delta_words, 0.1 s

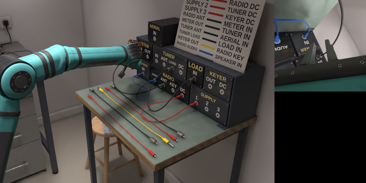R -45 561 1415, -6 57 82, -96 -26 11, 27. Camera 688, 0 45 89, 100 1 0

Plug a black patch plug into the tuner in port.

R left 16 down 2 near 10 tipnear 1 ccw 12 tipright 4
